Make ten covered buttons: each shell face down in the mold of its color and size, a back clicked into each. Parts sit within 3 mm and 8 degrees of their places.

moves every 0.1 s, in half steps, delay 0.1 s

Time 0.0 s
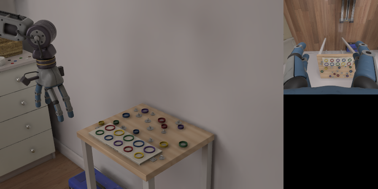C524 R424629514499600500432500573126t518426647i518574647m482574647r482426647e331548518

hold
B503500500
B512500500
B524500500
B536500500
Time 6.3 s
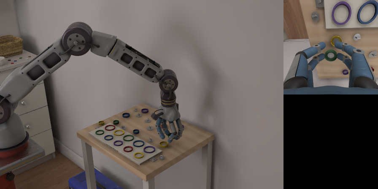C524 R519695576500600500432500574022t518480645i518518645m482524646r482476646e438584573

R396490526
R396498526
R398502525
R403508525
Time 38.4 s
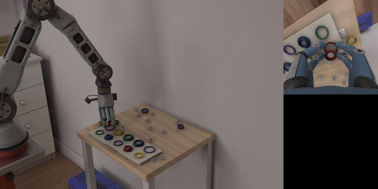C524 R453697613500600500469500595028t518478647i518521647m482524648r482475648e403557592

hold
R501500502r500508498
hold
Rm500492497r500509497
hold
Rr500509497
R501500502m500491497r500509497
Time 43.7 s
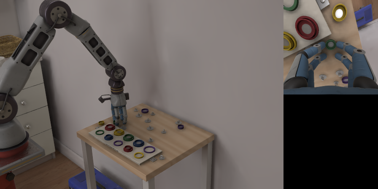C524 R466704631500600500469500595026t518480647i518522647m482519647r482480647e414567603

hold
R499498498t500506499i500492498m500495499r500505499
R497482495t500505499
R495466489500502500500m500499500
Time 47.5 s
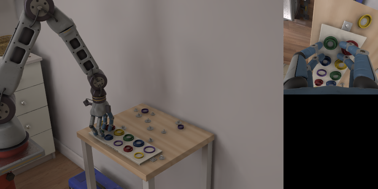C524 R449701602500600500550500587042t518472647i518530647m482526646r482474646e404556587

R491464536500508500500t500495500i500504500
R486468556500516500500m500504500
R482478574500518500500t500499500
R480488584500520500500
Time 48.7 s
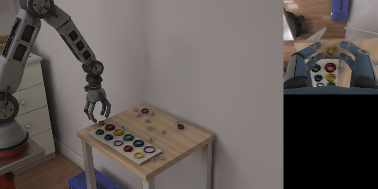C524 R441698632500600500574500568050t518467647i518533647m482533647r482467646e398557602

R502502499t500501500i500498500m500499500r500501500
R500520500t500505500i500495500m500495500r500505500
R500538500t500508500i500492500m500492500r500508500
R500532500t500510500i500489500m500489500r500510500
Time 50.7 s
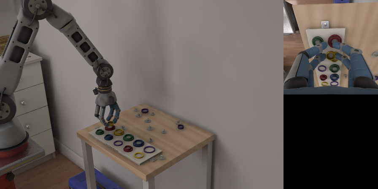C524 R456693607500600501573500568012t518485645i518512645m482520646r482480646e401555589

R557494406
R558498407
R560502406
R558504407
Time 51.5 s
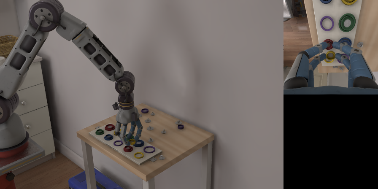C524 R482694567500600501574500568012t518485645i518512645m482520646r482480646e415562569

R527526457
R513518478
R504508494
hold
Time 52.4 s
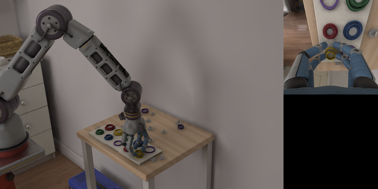C524 R487700559500600500573500568012t518485645i518512645m482520646r482480646e423568564

hold
R500502500
Rt500497500i500504501m500497499r500503499
R500502500t500492501i500510502m500503500r500497500
Rt500489501i500514502m500507500r500493500
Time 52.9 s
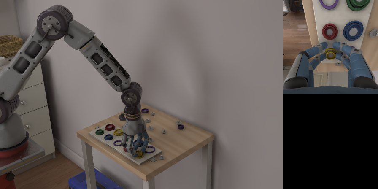C524 R487701559500600500573500568013t518484645i518513645m482520646r482480646e423568564

Rt500491501i500512501m500507500r500492501
R500502500m500506500r500492501
Rm500503500r500497500
Rm500501500
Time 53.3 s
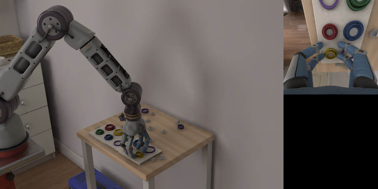C524 R487701559500600500573500568038t518473647i518527647m482527646r482473647e424568564

Rr500501500
R505492504t500496500i500504500m500503500r500497500
R512478514t500495500i500505500m500505500r500495500
R524470530500494500500
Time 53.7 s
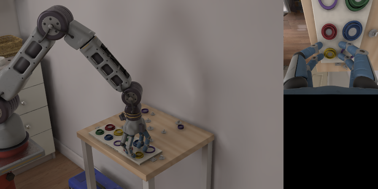C524 R488700560500600500574500568043t518470647i518529647m482529646r482471646e423568564

R540472547500486500500
R553478560500482500500t500499500
R561484572500482500500
R567488578500480500500
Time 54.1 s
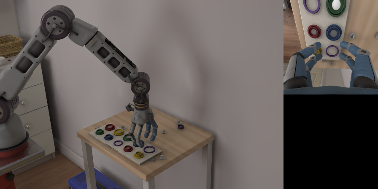C524 R497694571500600500566500575049t518468647i518532647m482533646r482467646e425569569

R568492580500480500500
R568496580500480500500
R568498580502480499500
R567502578502480499500
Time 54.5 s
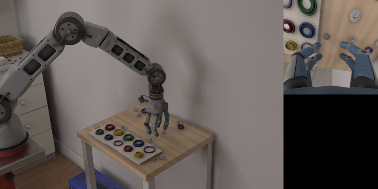C524 R512693588500600500554501584049t518467647i518532647m482533646r482467646e432577578

R567506578500482500500
R564510577500480500500
R562514574501480497500
R552520561501480497500
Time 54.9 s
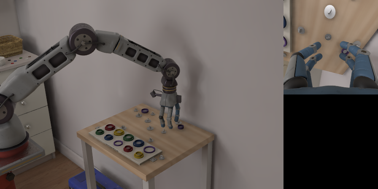C524 R526694605499600500541501591049t518467647i518532647m482533646r482467646e441590587

R536526544502480499500
R522520525502486499500
R510510511
hold
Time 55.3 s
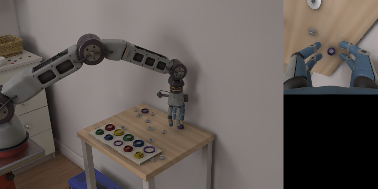C524 R533698613500600500530500595049t518467647i518532647m482533646r482467646e447602593

hold
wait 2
R500522500t500502500i500498500m500498500r500501500
R500542500t500505500i500495500m500495500r500505500
R500534500t500508500i500492500m500492500r500508500
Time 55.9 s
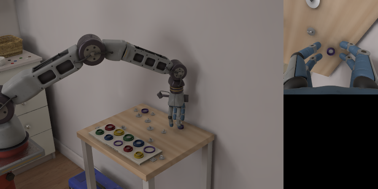C524 R534700613500600500530500595049t518468647i518532647m482532646r482467646e448603593

Rt500510500i500489500m500490500r500511500
Rt500510500i500489500m500489500r500511500
Rt500503499i500495499m500495499r500504499
Rt500501500i500499500m500499500r500501500
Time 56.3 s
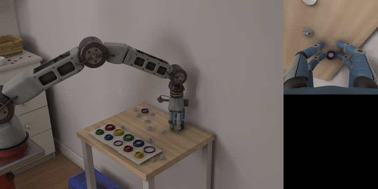C524 R534704613500600500530500595027t518479647i518522647m482522647r482478647e448605593

Rt500502500i500498500
Rt500503499i500496499m500495499r500505499
R497498499t500504499i500494499m500494499r500507499
R491484496t500503499m500493498
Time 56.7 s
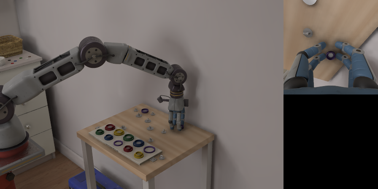C524 R534704613500600500530500595021t518481646i518518646m482521646r482479646e448605593

R479470490i500497499
R461464482500502500500
R442468474500504500500r500506498
R427472468500506500500
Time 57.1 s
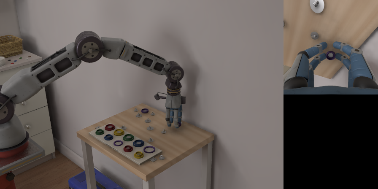C524 R529699611500600500530500595014t518484645i518514645m482520646r482480647e445597591

R417478464498508501500
R412484460498508501500
R412488460501506502500
R412490460501506502500
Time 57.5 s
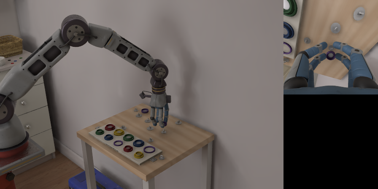C524 R511694603501600500535500594014t518484645i518514645m482520646r482480647e433580587

R411494462498508501500
R412498460498508501500
R412500460501506502500
R412502460501506502500
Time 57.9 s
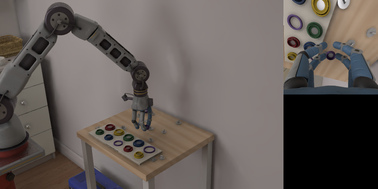C524 R492693595501600500540500592014t518484645i518514645m482520646r482480647e422567582

R413506461498508501500
R417510461498508501500
R425514467500506500500
R440520475501506502500
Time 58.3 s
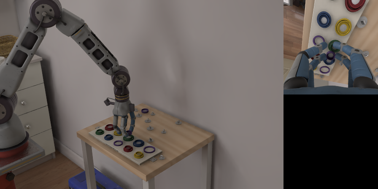C524 R473694586501600500545500589014t518484645i518514645m482520646r482480647e412559578

R460522482499506503500
R482516491498504501500
R495504498
hold
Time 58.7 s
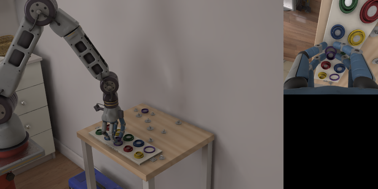C524 R464698582500600500548500587014t518484645i518514645m482520646r482480647e409558576

R500500500
hold
R500506500
R501516502
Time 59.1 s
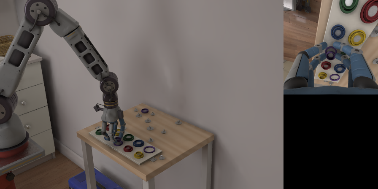C524 R463698582500600500549500587014t518484645i518514645m482520646r482480647e409558576

R501516502
R500508500
hold
hold
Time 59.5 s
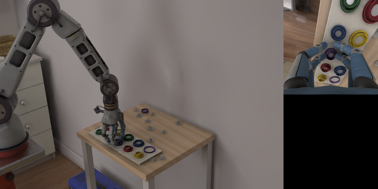C524 R463701582500600500549500587014t518484645i518514645m482520646r482480646e411559577

hold
R500502500t500499500i500502500m500496499r500504499
Rt500494501i500507502m500501500r500499500
Rt500490501i500512502m500506500r500494500
R501502502t500490501i500512501m500507500r500492500
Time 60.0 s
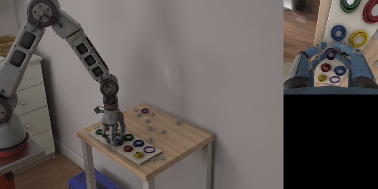C524 R463701582500600500549500587021t518481646i518517646m482521646r482480646e411559577

Rm500507500
Ri500504500m500504500
Rm500501500
R501498502t500498500i500502500m500502500r500498500
R505488511t500497500i500503500r500498500
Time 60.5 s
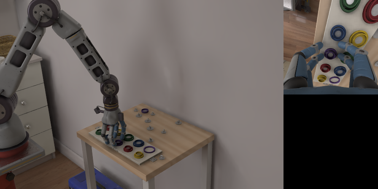C524 R463701582500600500549500587039t518473646i518527646m482528646r482472646e412559577

R510476524
R516472545500498500500
R525474566500494500500
R531480583500492500500
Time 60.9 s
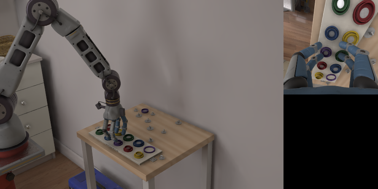C524 R466697588500600500548500588044t518470647i518530646m482529646r482470646e410558579

R535484590502494499500
R537490594503494501500
R537494594501492502500
R535496595500492500500
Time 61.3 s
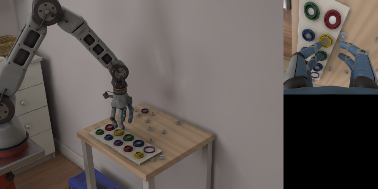C524 R473693607500600500543500590044t518470647i518530646m482530646r482470646e412561588

R535496595502494499500
R537500594502494499500
R537502594500492500500
R535506595500492500500
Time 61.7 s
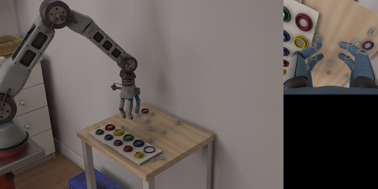C524 R481693627500600500539500592044t518470647i518530646m482530646r482470646e416567598

R535508595502494499500
R535512590502494499500
R533516582502494499500
R525522562502492499500
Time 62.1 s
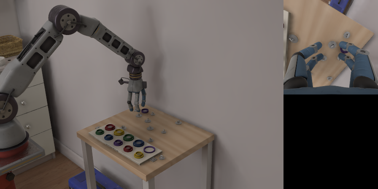C524 R489694648500600500534500594044t518470647i518530646m482530646r482470646e422577610

R516524541502492499500
R506514521
hold
R502500499
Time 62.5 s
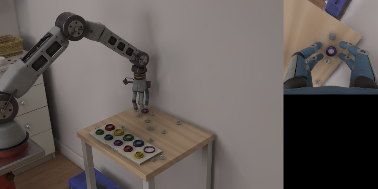C524 R492699658500600500529500596044t518470647i518530646m482530646r482470646e425584616

R502502499
R500502500
R500514500
R500526500
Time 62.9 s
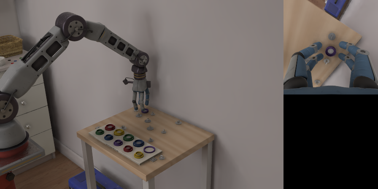C524 R492699658500600500529499596044t518470647i518530646m482530646r482470646e425584615

R499526498
R500518500
hold
R500502500
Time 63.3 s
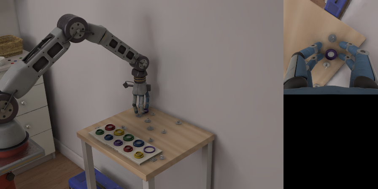C524 R492704658500600500529500596044t518470647i518530646m482530646r482470646e427586616

hold
hold
R500502500t500502500i500499500m500499500r500501500
Rt500505500i500495500m500495500r500505500
hold
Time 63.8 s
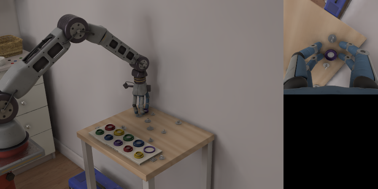C524 R492704658500600500529499596044t518470647i518530646m482530646r482470646e427587616

Rt500505500i500496500m500495500r500504500
Rt500504500i500496500m500496500r500504500
Rt500502499i500496499m500496499r500504499
Rt500502499i500496499m500495499r500505499
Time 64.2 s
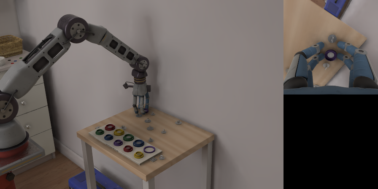C524 R492704658500600500529499596032t518477646i518525646m482525647r482475646e427587616

R501498497i500497499
R501486488
R502472477
R501466454500506500500
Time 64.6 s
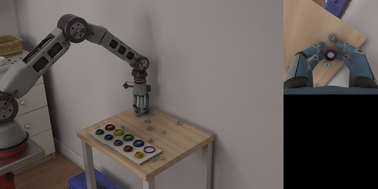C524 R493703657500600500529500596027t518478646i518521645m482524646r482475646e427586616

R502470434498510501500
R505472417498512501500
R506478407500512500500
R506484402500512500500
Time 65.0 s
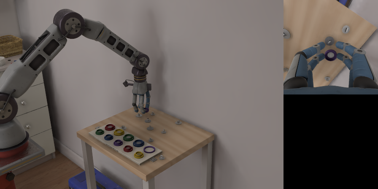C524 R493696643500600500535500594027t518478646i518521645m482524646r482475646e425579608

R506488402500512500500
R505492401500512500500
R505494399498512501500
R505496401498512501500
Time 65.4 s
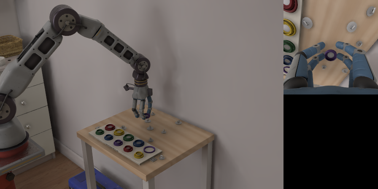C524 R494693622500600501544499590027t518478646i518521645m482524646r482475646e424573596

R506496402500512500500
R506498402500514500500
R505502401498512501500
R505506401497512499500
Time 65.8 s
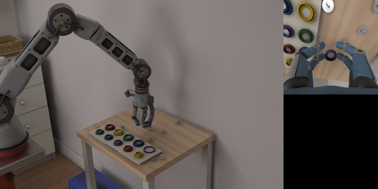C524 R496693600500600501552499585027t518478646i518521645m482524646r482475646e424570585

R506508402499512498500
R506510407500512500500
R506514414498512501500
R504518433498512501500
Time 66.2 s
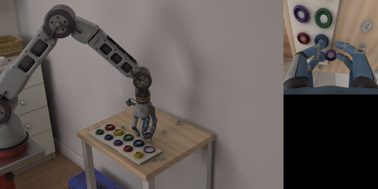C524 R497694579500600501560499580027t518478646i518521645m482524646r482475646e425570574

R501522454500512500500
R500514478
R501504493
hold
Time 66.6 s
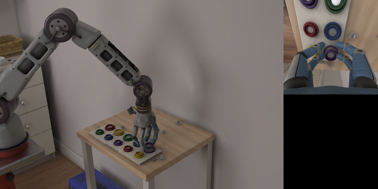C524 R497698568500600501566500575027t518478646i518521645m482524646r482475646e427572569

hold
R500510500
R500520500
hold
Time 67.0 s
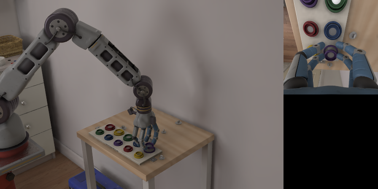C524 R498699568500600500565500576027t518478646i518521645m482524646r482475646e428572569

R501504502
hold
hold
R500502500
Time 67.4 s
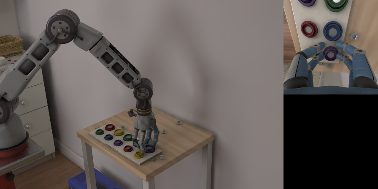C524 R498701568500600500565500576027t518478646i518521645m482524646r482475646e429573569

Rt500498500i500503500m500499499r500502499
Rt500493501i500507501m500504500r500497500
R500502500t500490501i500510501m500507500r500493500
Ri500509501m500507500r500492501
R500502500r500492501
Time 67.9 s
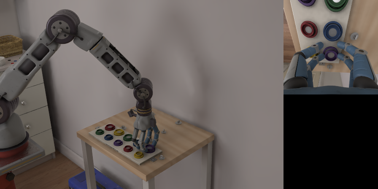C524 R498701568500600500565500576038t518472646i518526646m482528646r482474646e429573569

R500498500m500502500r500497500
R500486500
R500476500
R500482500
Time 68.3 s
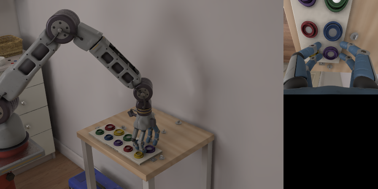C524 R498700568500600500565500576048t518468646i518532646m482532646r482468646e428573569

hold
hold
R502486513t500502500i500499500m500499500r500501500
R503474528t500505500i500495500m500495500r500505500
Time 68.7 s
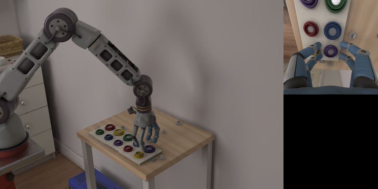C524 R498698568500600500565500576048t518468646i518532646m482532646r482468646e427571569

R508470550500502500500t500508500i500492500m500492500r500508500
R510476569500504500500t500510500i500489500m500489500r500511500
R514482585t500511500i500488500m500489500r500511500
R516486593500502500500t500501500i500498500m500498500r500502500
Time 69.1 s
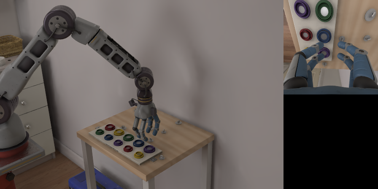C524 R499692578500600500566500575033t518476647i518525646m482525646r482475646e425570574

R516490597500504500500t500504499i500494499m500494499r500506499
R514494598t500502500i500498500m500498500r500502500
R514498598500502500500t500504500i500496500m500496500r500504500
R516500597501502502500t500500501i500499500m500499500r500501500
